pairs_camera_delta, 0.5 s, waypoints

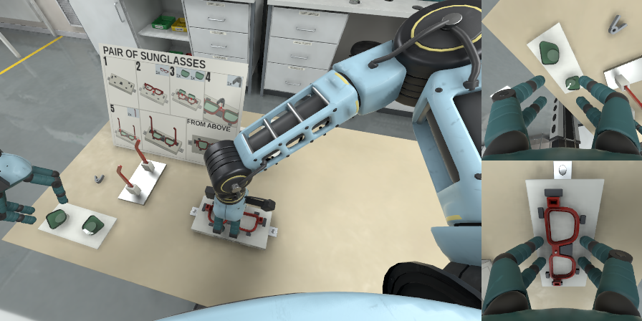R -20 139 513, 0 58 81, -24 79 -56, 52, tips 19 -34 131, 19 34 131, -19 34 131, -19 -34 131. L -439 98 460, 18 71 68, 71 -57 42, 48, tips 19 32 131, 19 -32 131, -19 -32 131, -19 32 131. Base. Camera 534, 0 -58 -81

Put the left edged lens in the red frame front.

R: position x=+43 y=-91 z=+4 grip=+1 thumb thumb_x=+0 thumb_y=+0 thumb_z=+0 index index_x=+0 index_y=+0 index_z=+0 middle middle_x=+0 middle_y=+0 middle_z=+0 ring ring_x=+0 ring_y=+0 ring_z=+0 | L: position x=-31 y=+22 z=-1 rotation rx=-0.1 ry=-0.2 rz=-0.4 grip=+1 thumb thumb_x=+0 thumb_y=+0 thumb_z=+0 index index_x=+0 index_y=+0 index_z=+0 middle middle_x=+0 middle_y=+0 middle_z=+0 ring ring_x=+0 ring_y=+0 ring_z=-1 | base forward=+0 left=+0 turn_left=+0.0
